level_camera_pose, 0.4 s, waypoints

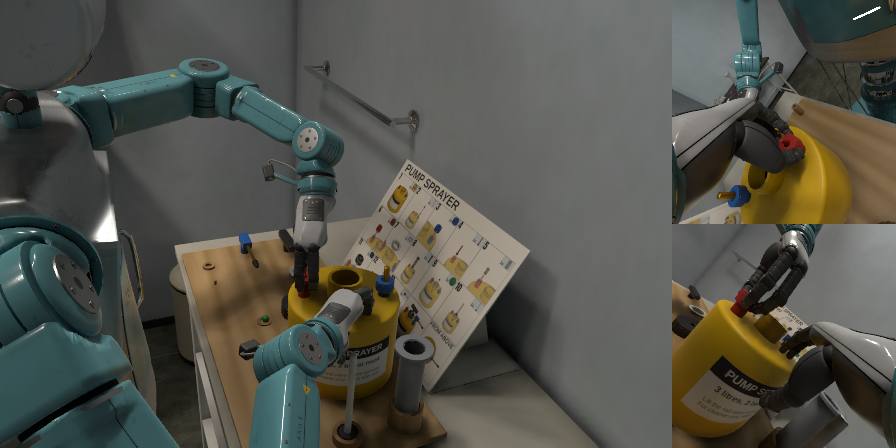R 49 547 675, 28 82 50, 39 -57 72, 70, tips 15 4 124, 24 89 126, 7 90 125. L -26 502 755, 0 100 0, -3 0 100, 19, tips 24 -30 124, 24 -67 125, 4 -62 124. Base. Camera 696, 2 47 88, 100 -5 0
R512637419528582550539443572070t500500500i500500500m500500500 L493626439500600500497500600019t500500500i500500500m500500500 B500500500

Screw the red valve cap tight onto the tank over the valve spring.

R512641419526585546541448575055i500499500m500483500 L493626438500600500542500591003t490468486i497521493m502512495
